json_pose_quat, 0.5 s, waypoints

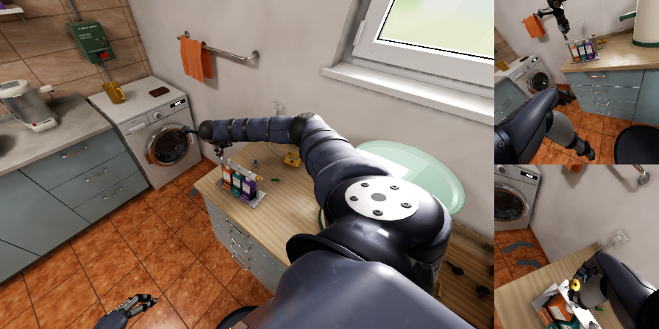R 631 -397 199, 0 0 -100, 55 -83 0, 11, tips 15 28 124, 15 63 126, 7 45 62, -10 43 56, -22 42 51. L 304 120 145, -18 -29 -94, -66 74 -10, 96, tips 15 12 123, 21 -106 124, 4 -106 125, -13 -107 122, -28 -104 102. Base. Head -44 47. Camera 108 -55 777, 49 -47 -73, -69 -72 0
{"right": {"position": [0.631, -0.397, 0.199], "rotation": [0.001, 0.958, 0.288, 0.000], "gripper": 0.011, "thumb": [0.015, 0.028, 0.124], "index": [0.015, 0.063, 0.126], "middle": [0.007, 0.045, 0.062], "ring": [-0.010, 0.043, 0.056], "little": [-0.022, 0.042, 0.051]}, "left": {"position": [0.304, 0.120, 0.145], "rotation": [0.135, 0.344, -0.923, 0.106], "gripper": 0.096, "thumb": [0.015, 0.012, 0.123], "index": [0.021, -0.106, 0.124], "middle": [0.004, -0.106, 0.125], "ring": [-0.013, -0.107, 0.122], "little": [-0.028, -0.104, 0.102]}, "base": [0.000, 0.000, 0.000], "head": [-0.766, 0.821]}

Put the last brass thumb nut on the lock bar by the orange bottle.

{"right": {"position": [0.632, -0.395, 0.195], "rotation": [0.002, 0.957, 0.289, 0.003], "gripper": 0.000, "thumb": [0.016, 0.038, 0.122], "index": [0.017, 0.053, 0.122], "little": [-0.021, 0.041, 0.051]}}
